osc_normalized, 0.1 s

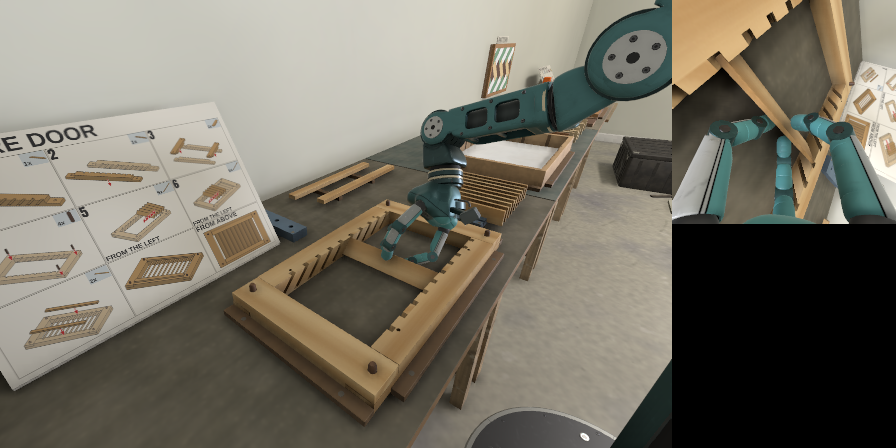R 459 -99 26, 59 47 -66, 81 -28 52, 23, tips 0 -20 153, 16 9 152, -17 10 153. Base. Camera 475 393 357, 15 -86 -48, -99 -16 -2

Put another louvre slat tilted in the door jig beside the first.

[-0.003, -0.003, 0.007, 0.000, 0.000, 0.000, 0.72, 0.000, 0.000, 0.000, 0.000, 0.000, 0.000, 0.000, 0.000, 0.000, 0.000, 0.000, 0.000]
